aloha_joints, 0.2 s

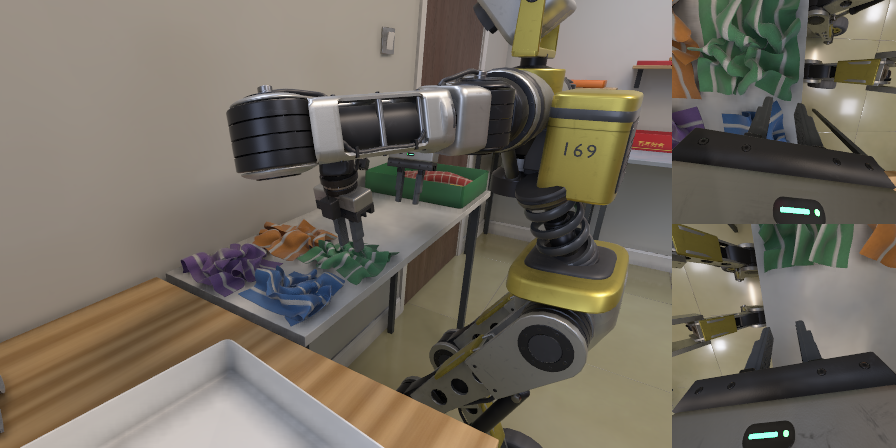R joints 94 41 -101 132 -92 69 -9, 297 -73 115, -3 21 -98, 99 17 1, 33. L joints 88 70 -103 138 -94 68 -32, 282 186 90, -4 -25 -97, -99 16 0, 31. Torso joints 339. Base. Camera -150 805 413, 57 -75 -35, -79 -61 1
[1.539, 1.219, -1.805, 2.407, -1.641, 1.187, -0.560, 0.28, 1.635, 0.709, -1.771, 2.299, -1.613, 1.212, -0.156, 0.30, 0.339, 0.000, 0.000, 0.000]

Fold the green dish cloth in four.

[1.522, 1.215, -1.814, 2.403, -1.658, 1.173, -0.579, 0.28, 1.581, 0.572, -1.775, 2.263, -1.696, 1.180, 0.012, 0.30, 0.338, 0.000, 0.000, 0.000]
